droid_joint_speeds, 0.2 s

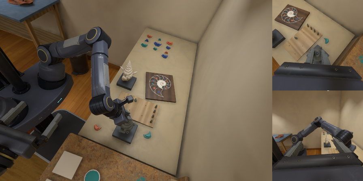R joints 45 22 45 94 49 90 74, 402 -122 440, -19 98 -7, 98 19 -2, 110. L joints -1 57 43 76 93 -88 102, 609 116 212, 36 45 -82, 71 -70 -7, 23. Torso joints 584. Base. Camera 712 -205 875, -17 58 -79, 88 45 14

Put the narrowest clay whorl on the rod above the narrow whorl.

[0.00, 0.00, 0.00, 0.00, 0.00, 0.00, 0.00, 0.00, 0.15, -0.11, 0.05, 0.29, -0.09, 0.29, -0.25, 0.82, 0.000, 0.000, 0.000, 0.00]
